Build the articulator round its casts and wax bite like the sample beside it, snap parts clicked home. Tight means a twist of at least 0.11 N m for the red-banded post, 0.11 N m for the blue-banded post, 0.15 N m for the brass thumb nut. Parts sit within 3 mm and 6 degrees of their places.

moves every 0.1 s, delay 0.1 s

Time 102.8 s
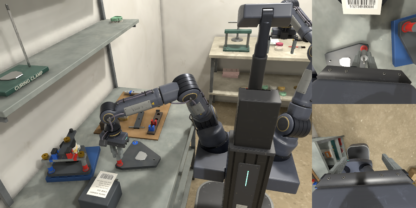C533 R658630559500600500597500474110e669605489 L446690438500600500410500543019e522618450

L501499500500556500500
L501499500500556500500
L501499500500557501500
L501499500500555501500e502517481
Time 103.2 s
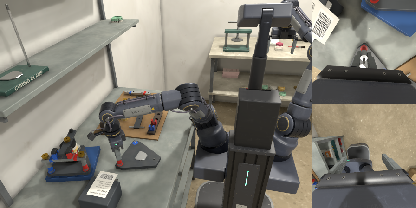C533 R658630559500600500597500474110e669605489 L446690438500600500472500596019e523623443

L501499500500555501500
L501499500500556501500
L501499500500556501500
L501499500501555500500
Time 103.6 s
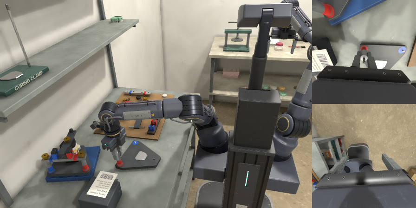C533 R658630559500600500597500474110e669605489 L446690438500600500553500585019e524630435

L501499500501557500500
L501499500500555501500
L501499500500556500500
L501499500501553500500e497517489
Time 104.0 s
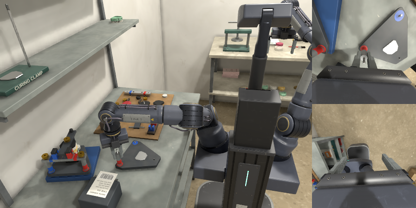C533 R658630559500600500597500474110e669605489 L446690438500600500598500519019e523636431

L501499500501539500500
L501499500500526500500
L501499500501520500500
L501499500501519500500
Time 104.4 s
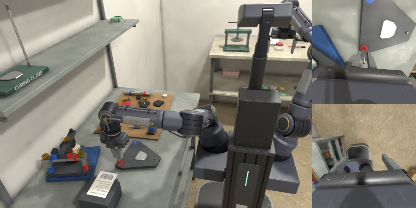C533 R658630559500600500597500474110e669605489 L446690438500600500591500460019e523642427

L501499500500519500500
L501499500500517500500
L501499500500510500500
hold
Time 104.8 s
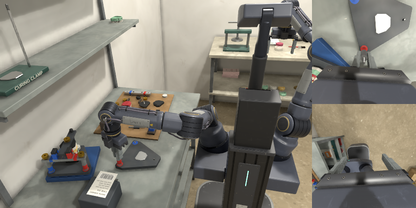C533 R658630559500600500597500474110e669605489 L446690438500600500577500437019e522643426

hold
L501499500500500500510
L501499500500500500509
hold
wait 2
